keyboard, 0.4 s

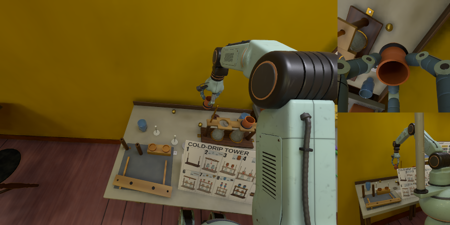R 221 551 518, 0 100 0, 9 0 100, 41, tips 0 -29 146, 24 14 146, -25 15 146. Base. Head 6 52. Camera 1516, 0 79 61, 100 0 0

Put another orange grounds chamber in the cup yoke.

> d55 r16 s62 x15
